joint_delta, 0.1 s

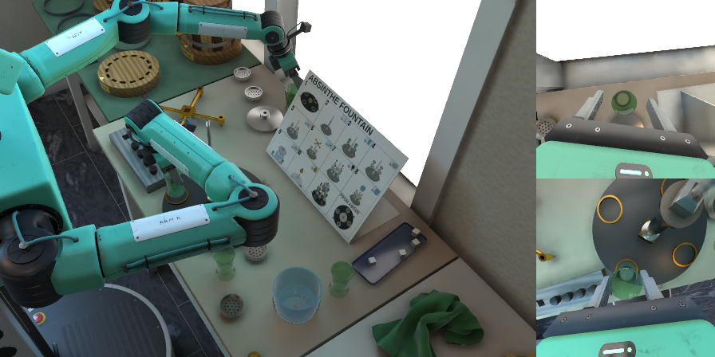R joints 87 11 -92 118 -105 93 -72, 419 55 115, 20 0 -98, 0 -100 0, 54. L joints 95 20 -111 44 103 -57 12, 882 234 123, 38 -8 -92, -20 -98 0, 80. Torso joints 588. Base. Camera 197 -875 1174, 31 57 -76, 89 -46 1

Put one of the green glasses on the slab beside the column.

R494500493499489494501496 L491503499507492510507500 B500500500
